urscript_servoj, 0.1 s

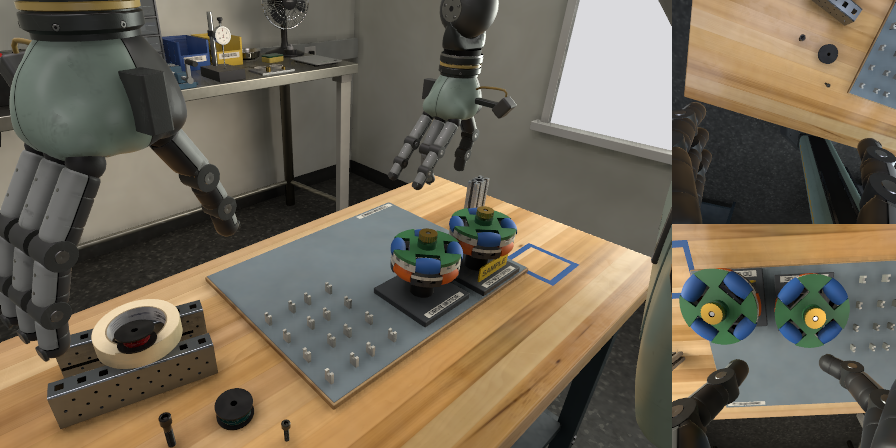R joints 142 48 -123 127 -76 30 86, 419 -243 239, 1 1 -100, 21 98 1, 62, tips 0 -41 145, 23 100 132, 0 39 147, -23 100 132. L joints -14 143 35 117 -69 49 -120, 430 278 338, 0 0 -100, 0 -100 0, 126, tips 0 76 145, 23 -74 147, 0 -74 147, -23 -74 147. Torso joints 675. Base. Camera 168 413 513, 51 -71 -49, -81 -58 0
servoj([2.4825, 0.8382, -2.1482, 2.2225, -1.3286, 0.5322, 1.4959]) # right
rq_move(130) # right
set_thumb([0.000, -0.041, 0.145]) # right
set_index([0.023, 0.100, 0.132]) # right
set_middle([0.000, 0.039, 0.147]) # right
set_ring([-0.023, 0.100, 0.132]) # right
servoj([-0.2385, 2.4952, 0.6089, 2.0471, -1.2107, 0.8539, -2.0880]) # left
rq_move(0) # left
set_thumb([0.000, 0.076, 0.145]) # left
set_index([0.023, -0.074, 0.147]) # left
set_middle([0.000, -0.074, 0.147]) # left
set_ring([-0.023, -0.074, 0.147]) # left
set_torso([0.675])
set_base([0.000, 0.000, 0.0000])

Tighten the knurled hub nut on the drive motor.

servoj([2.4817, 0.8351, -2.1507, 2.2157, -1.3342, 0.5329, 1.4889]) # right
rq_move(122) # right
set_thumb([0.000, -0.043, 0.145]) # right
set_index([0.023, 0.102, 0.130]) # right
set_middle([0.000, 0.041, 0.147]) # right
set_ring([-0.023, 0.102, 0.130]) # right
set_base([0.000, 0.000, -0.0003])
